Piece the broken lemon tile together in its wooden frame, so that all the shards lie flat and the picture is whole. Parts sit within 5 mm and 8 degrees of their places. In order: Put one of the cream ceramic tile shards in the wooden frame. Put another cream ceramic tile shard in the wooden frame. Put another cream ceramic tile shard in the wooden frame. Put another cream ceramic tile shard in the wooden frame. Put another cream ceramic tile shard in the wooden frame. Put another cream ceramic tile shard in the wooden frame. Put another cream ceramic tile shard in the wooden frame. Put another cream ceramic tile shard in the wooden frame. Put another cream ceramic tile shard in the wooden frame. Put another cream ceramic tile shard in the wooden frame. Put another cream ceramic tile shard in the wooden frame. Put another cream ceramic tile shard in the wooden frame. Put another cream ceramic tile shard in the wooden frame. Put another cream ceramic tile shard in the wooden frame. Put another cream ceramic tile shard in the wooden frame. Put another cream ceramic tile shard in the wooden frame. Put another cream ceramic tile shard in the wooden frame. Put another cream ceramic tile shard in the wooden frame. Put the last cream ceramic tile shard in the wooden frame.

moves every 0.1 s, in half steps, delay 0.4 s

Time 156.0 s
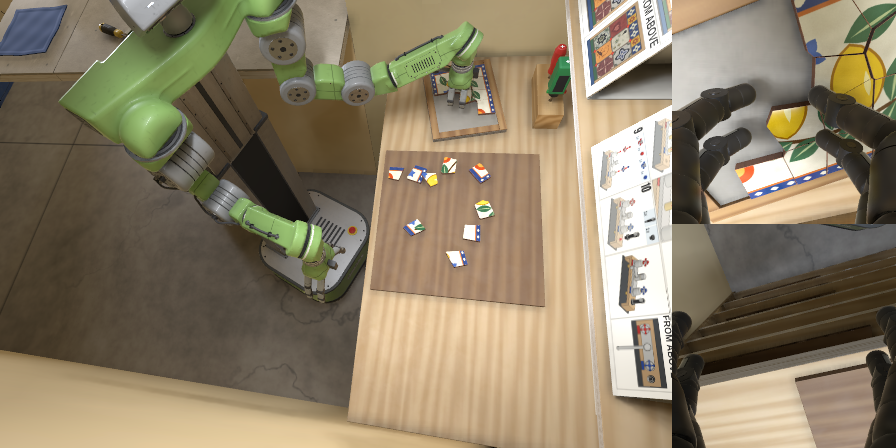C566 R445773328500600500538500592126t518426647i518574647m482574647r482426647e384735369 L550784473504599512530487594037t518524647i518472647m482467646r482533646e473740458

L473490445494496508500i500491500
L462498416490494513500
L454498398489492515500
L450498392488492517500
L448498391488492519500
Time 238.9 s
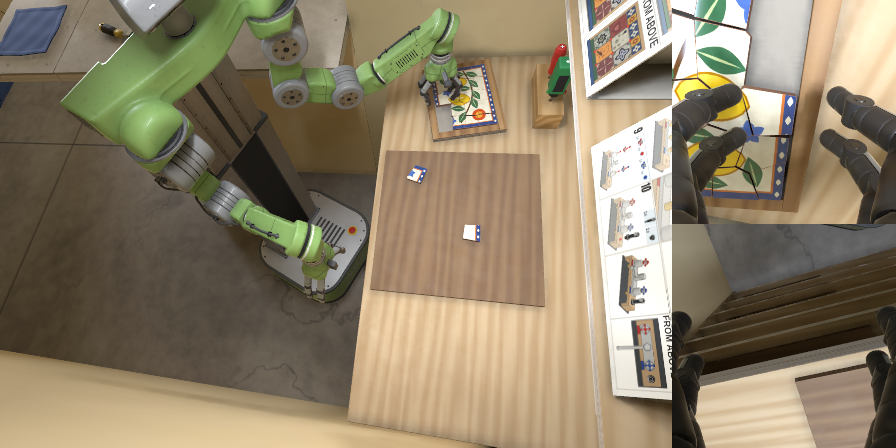C566 R445773328500600500538500592126t518426647i518574647m482574647r482426647e385737369 L534780470499599490401498488060t518538647i518462647m482463646r482537647e464745461

L493516491e501498503
L497524497497502501500e498506499
L496522498e498508499
L497512501e498504499
L497506503e497500501
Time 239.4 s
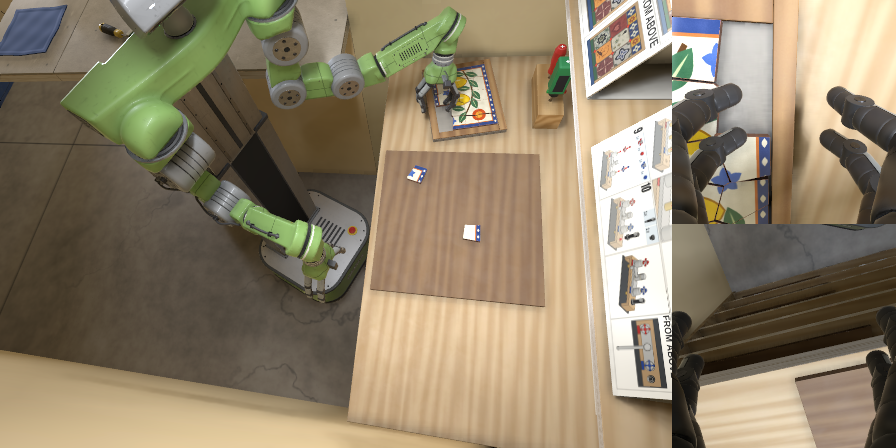C566 R445773328500600500538500592126t518426647i518574647m482574647r482426647e385737369 L530781463487595472401485496060t518538647i518462647m482463646r482537647e465736462

L496502505e497498501
L493498506e496496500
Re500502500 L493498506e496492500
L495498507
L497498507
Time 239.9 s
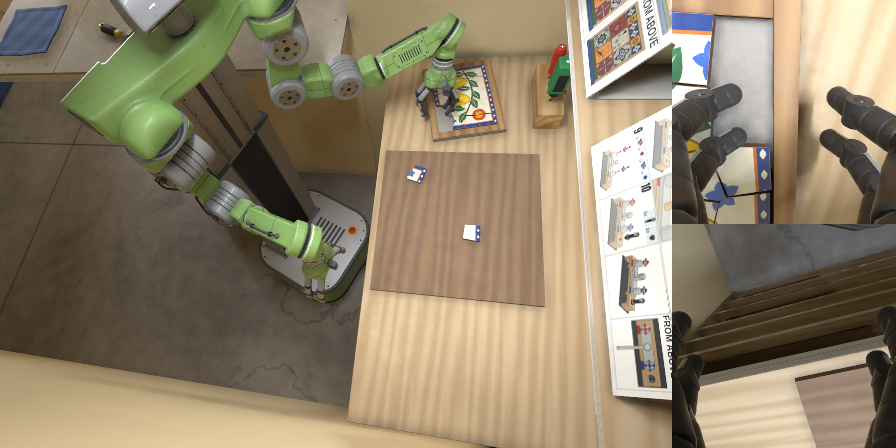C566 R445773328500600500538500592126t518426647i518574647m482574647r482426647e384736369 L530786463486595471401484497060t518538647i518462647m482463646r482537647e465736462

hold
L497498501
L499492497
L499486497
L498472499
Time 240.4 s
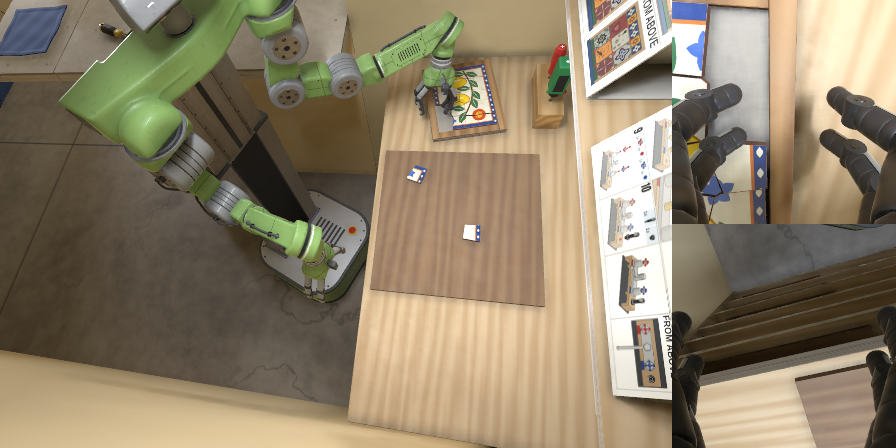C566 R445773328500600500538500592126t518426647i518574647m482574647r482426647e385737369 L529786465486595471401484497060t518538647i518462647m482463647r482537647e464735462

L498464504501500498500
L506470511509506493500
L514484519518512488500
Re500502500 L523492523527516483500e498500490
L528498527532518481500
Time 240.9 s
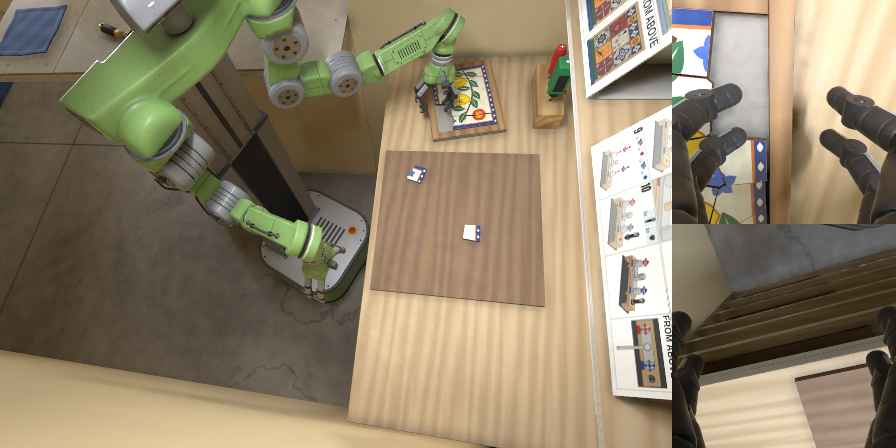C566 R445773328500600500538500592126t518426647i518574647m482574647r482426647e385737369 L529782465486595472401485497060t518538647i518462647m482463647r482537647e464733462

L523498523526516485500
L516498518520512489500
L509496510
L500498504503502497500
hold
